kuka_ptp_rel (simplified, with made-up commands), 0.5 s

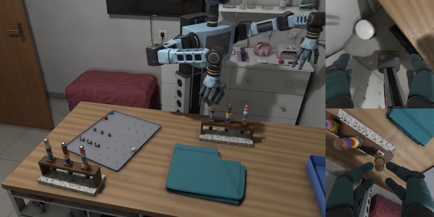R joints 103 69 -91 100 -84 100 -48, 463 -353 1042, 0 0 -100, -20 -98 0, 23, tips 19 -19 131, 19 20 131, -19 19 131, -19 -19 131. L joints 113 27 -95 63 -74 104 -54, 562 184 1140, 0 0 -100, 0 -100 0, 112, tips 19 66 131, 19 -66 131, -19 -66 131, -19 66 131. Torso joints 692. Base. Camera 1245 -1132 1657, -72 47 -52, 55 84 0

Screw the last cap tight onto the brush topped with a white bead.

R: PTP_REL {A1 -2.59, A2 -0.72, A3 2.76, A4 -4.30, A5 -1.33, A6 0.75, A7 -63.42}
R: GRIP(23.0)
